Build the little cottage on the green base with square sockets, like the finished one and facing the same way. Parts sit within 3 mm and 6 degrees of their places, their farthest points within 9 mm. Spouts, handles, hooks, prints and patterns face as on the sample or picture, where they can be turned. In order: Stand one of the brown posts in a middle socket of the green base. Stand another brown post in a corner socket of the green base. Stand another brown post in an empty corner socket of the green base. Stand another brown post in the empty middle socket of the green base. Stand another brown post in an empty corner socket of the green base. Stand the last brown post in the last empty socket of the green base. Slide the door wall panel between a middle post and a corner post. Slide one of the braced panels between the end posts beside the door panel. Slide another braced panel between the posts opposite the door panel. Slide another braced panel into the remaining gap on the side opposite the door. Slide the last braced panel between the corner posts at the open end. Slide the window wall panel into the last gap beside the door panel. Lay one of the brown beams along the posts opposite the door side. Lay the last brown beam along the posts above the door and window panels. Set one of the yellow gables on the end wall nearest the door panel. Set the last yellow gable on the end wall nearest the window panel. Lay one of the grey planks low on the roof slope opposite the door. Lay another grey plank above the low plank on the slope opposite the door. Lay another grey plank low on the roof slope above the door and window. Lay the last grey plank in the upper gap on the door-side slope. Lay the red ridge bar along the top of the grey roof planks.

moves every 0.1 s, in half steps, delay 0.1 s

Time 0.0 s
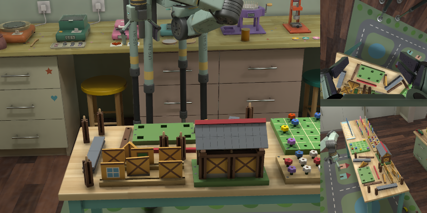C524 R477644711500600500593500536120e562613704

hold
B501498500
B505493500
B511486500
B517479500
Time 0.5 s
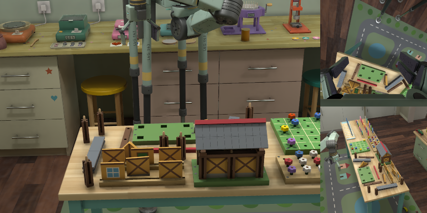C524 R476644710500600500593500536120e561613703

B522473500
B526468500
B529464501
B532460501
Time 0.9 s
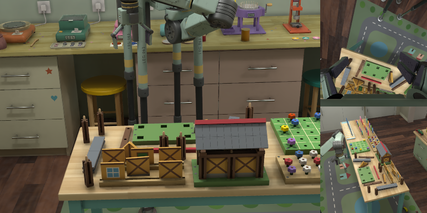C524 R469644697500600500593500536120e555613691

B533458500
B534458500
B533459500
B530462500
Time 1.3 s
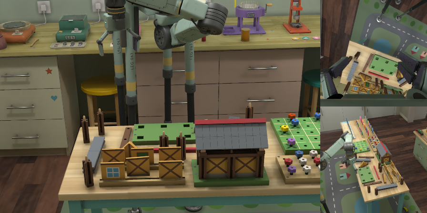C524 R457644677500600500593500536120e543613672

B528464500
B525469501
B521474501
B516480500
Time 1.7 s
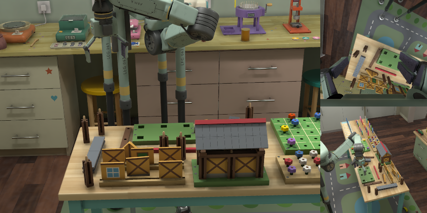C524 R448644661500600500593500536120e534613656

B511487500
B506493500
hold
hold
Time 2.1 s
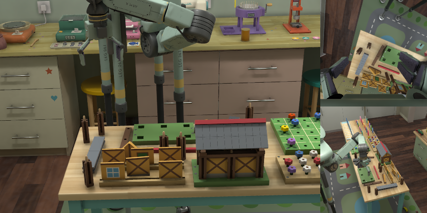C524 R445644655500600500593500536120e530613648

hold
hold
R498514496500504500460
R495530494500508500460
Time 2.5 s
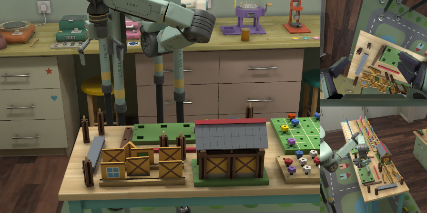C524 R445644656500600500593500536120e530613649

R492556487500514500460
R488574482500518500460e504526491
R487586481500522500460e508518496
R488588479500524500460e503526492
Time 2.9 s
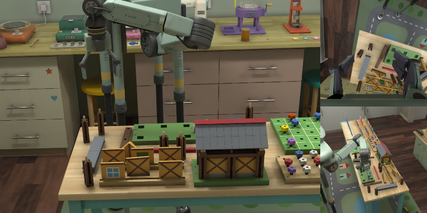C524 R443657653500600500597500525095e530618646

R488582482499522502460
R488576482499520502463
R492560490499512502500
R496542495
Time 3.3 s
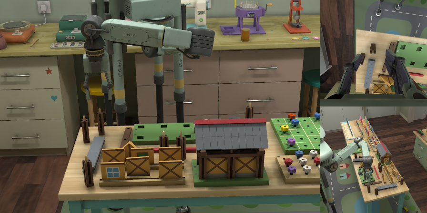C524 R440674649500600500599500510058e530626644

R498522499500500500500
hold
R500500500
hold
R500502500
R500518500
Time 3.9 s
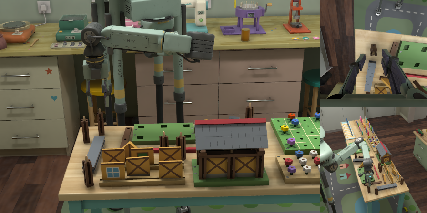C524 R440678649500600500600500510044e530629643

R502538501
R502556501
R500562500500502500485
R500552500
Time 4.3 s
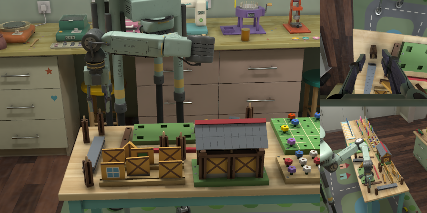C524 R440685649500600500600500510044e530632642

R500536500
R500518500
hold
hold
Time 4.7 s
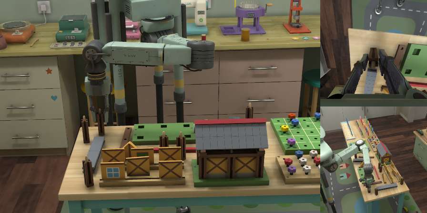C524 R440694649500600500600500509029e530636642

R500500500500500500480
hold
hold
hold
hold
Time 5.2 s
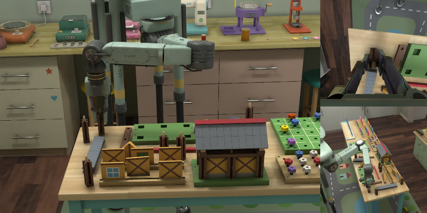C524 R440694649500600500600500509022e530636642

hold
hold
hold
R502476501
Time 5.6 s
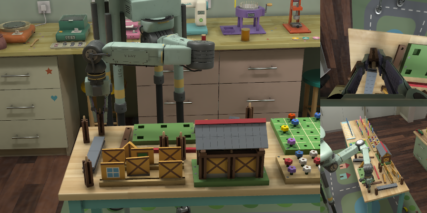C524 R440694649500600500600500509021e530636642

R509454501
R544448504
R579458506500502500500
R602470508500504500500
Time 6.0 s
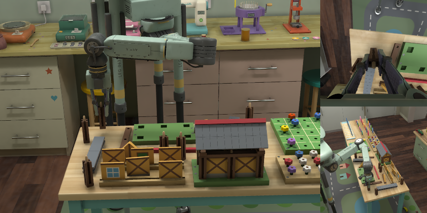C524 R444686649500600500600500509021e534633644

R611480509500506500500
R612486511501506498500
R610486511501506498500e596492597
R610486511501506498500e589490607
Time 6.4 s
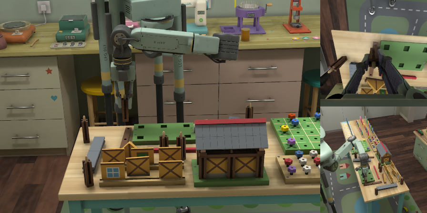C524 R466681651499600499600501505021e555635659

R611488509501506498500e582490616
R606502509501506498500e571496618
R597518507
R563534508
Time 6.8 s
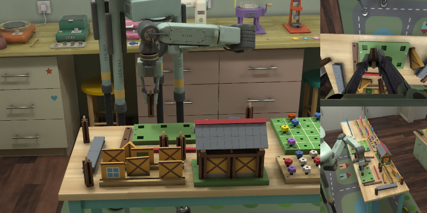C524 R489679653499600500600501501021e573633683

R528542502
R506528499
R500510500498502499500
hold
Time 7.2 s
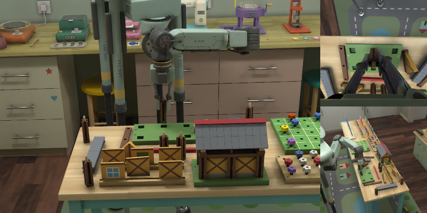C524 R498686653500600500600500500021e578639692

R500500500500500500500
hold
R499506494
R500512490501500498500
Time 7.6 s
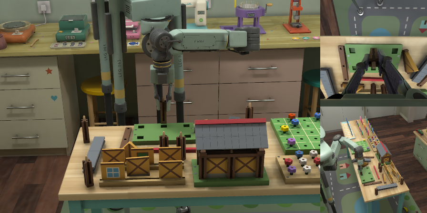C524 R498686653500600500600500500021e578639692

R500514490
R501514496
R500518500
R500522500
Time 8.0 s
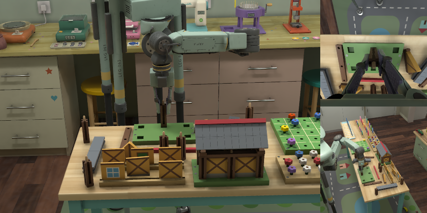C524 R498689652501600500600499500021e578640691

R500524500
R500526500
R500526500
R500520500
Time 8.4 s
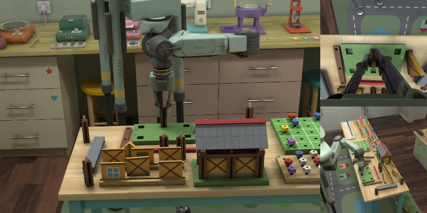C524 R498693652501600500600499500021e578642691

R500516500
hold
hold
hold
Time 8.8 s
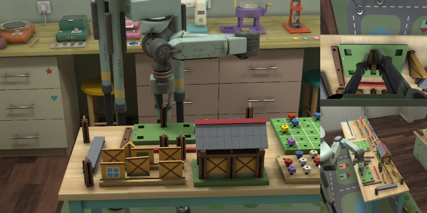C524 R498695652501600500600499500021e578643691

R500502500
R500500500502500501515
hold
hold
hold
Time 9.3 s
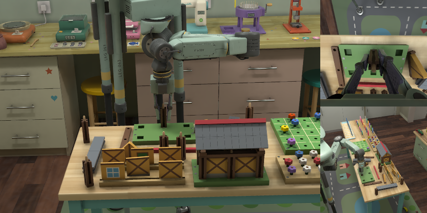C524 R498695652500600501600500500029e578643691

hold
hold
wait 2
R500480500
R500460500
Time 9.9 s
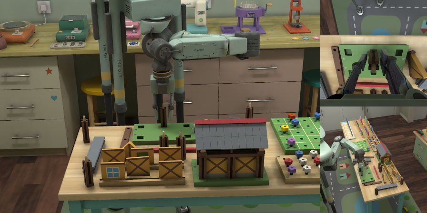C524 R498695652500600501600500500036e578643691

R500448500
R498446499
R498442499e493456500
R491438499501500498508e489424505
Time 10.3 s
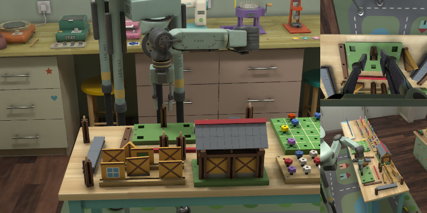C524 R497683652500600501600500500036e578638691

R458448490500498500500e469422471
R422462479500496500500e449436427
R398478472500494500500e431448403
R395488472500492500500
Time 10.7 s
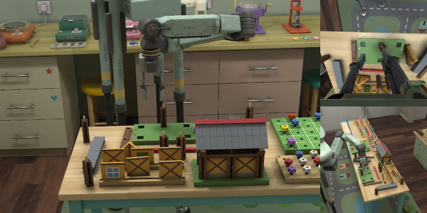C524 R486673649501600501600499502044e571623684

R392492473499492502500
R390494472499492502500e412486406
R393494471499492502500e411508408
R391494470499492502500
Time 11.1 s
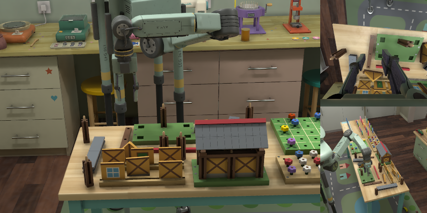C524 R463671643501600501600499507044e553616664

R390494472499492502500
R392496473499494502500e399502439
R396508471499494502500e401526440
R405522472499492502500e409526453
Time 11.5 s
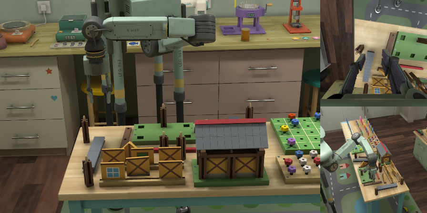C524 R440670637501600501599499512044e532616648

R435534481e437520471
R470540491
R492528497
R498512499
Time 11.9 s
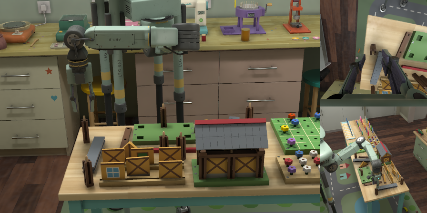C524 R428677634501600500599499516044e518620641

hold
hold
R500520500
R500542500
R500558500
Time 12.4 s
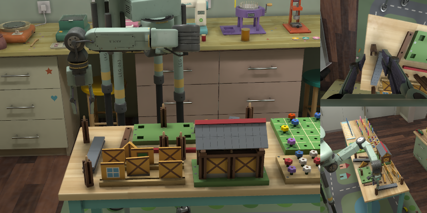C524 R428679634500600500599500516044e518622641

R500564500500500500485
R500556500
R500538500
R500518500
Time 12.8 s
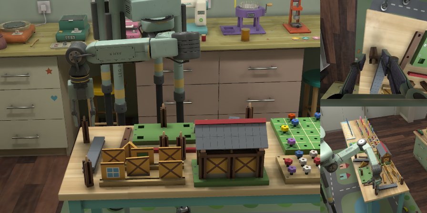C524 R428691634500600500599500516040e518627639

hold
hold
R501500498500500500480
hold
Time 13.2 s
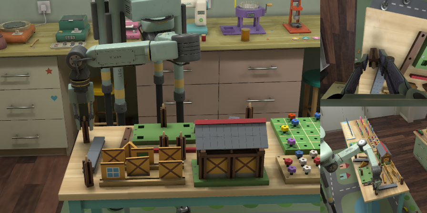C524 R428694634500600500599500515029e518628639

hold
hold
hold
hold
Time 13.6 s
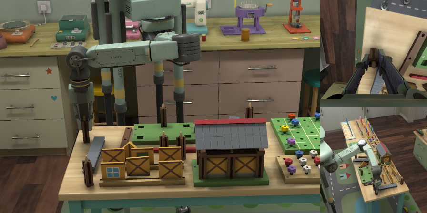C524 R428694634500600500599500515021e518628639

hold
hold
R500480500
R505458503
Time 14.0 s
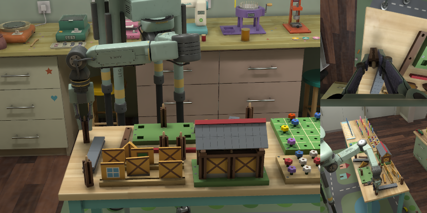C524 R428694634500600500599500515021e518628639

R534448514500502500500
R565456529500506500500
R586468534500508500500
R591478537500510500500
